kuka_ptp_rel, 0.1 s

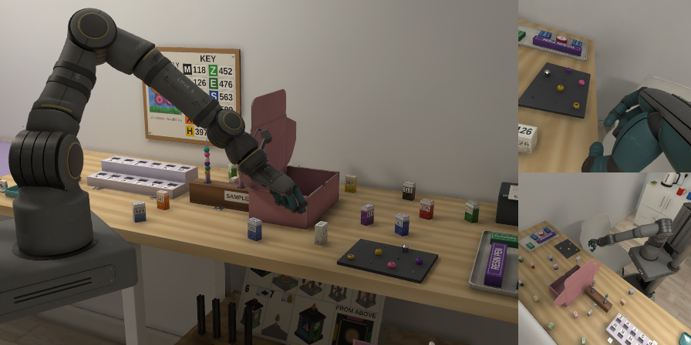R joints -49 36 -64 121 -11 13 103, 494 -146 100, 42 3 -91, 6 -100 0, 14, tips 15 21 90, 14 58 91, 5 37 62. Torso joints 502. Base. Camera -170 -1005 498, 54 80 -28, 83 -56 -1

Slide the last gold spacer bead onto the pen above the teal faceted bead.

PTP_REL {A1 6.09, A2 2.73, A3 3.69, A4 -4.21, A5 0.93, A6 -0.80, A7 -1.08}
GRIP(14.1)
